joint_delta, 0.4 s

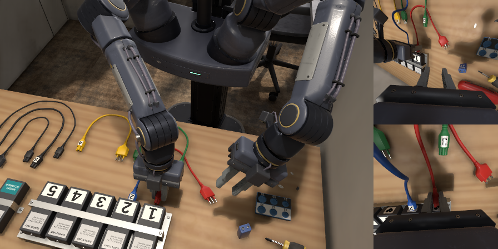R joints -22 84 26 46 -55 63 43, 592 145 36, 17 3 -99, -21 98 0, 15. L joints 28 34 10 87 7 45 -13, 555 306 154, 30 -41 -86, -17 87 -47, 31. Torso joints 538. Camera 865 347 739, -57 -26 -78, -42 91 0

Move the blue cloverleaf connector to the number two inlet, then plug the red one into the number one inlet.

R496524507442510523467485
